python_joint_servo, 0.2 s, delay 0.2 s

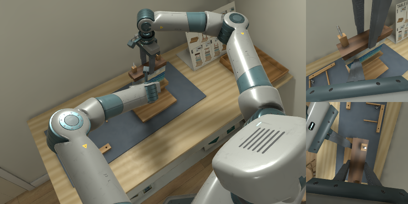R joints 96 53 -91 94 -86 94 146, 633 -365 279, -1 1 -100, 97 -25 -1, 53. L joints 99 -11 -113 92 -133 52 -92, 616 -296 216, 55 -45 -71, -63 -77 0, 0. Torso joints 772. Base. Camera 144 192 1061, 36 -44 -82, -78 -63 -1
right.servo_j([1.673, 0.918, -1.580, 1.636, -1.500, 1.638, 2.546])
right.gripper.move(0.053)
left.servo_j([1.722, -0.184, -1.972, 1.599, -2.317, 0.901, -1.614])
left.gripper.move(0.000)
torso.move(0.772)
base.move(0.000, 0.000, 0.000)

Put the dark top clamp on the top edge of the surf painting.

right.servo_j([1.668, 0.917, -1.582, 1.632, -1.503, 1.633, 2.544])
right.gripper.move(0.043)
left.servo_j([1.720, -0.180, -1.971, 1.594, -2.309, 0.892, -1.620])
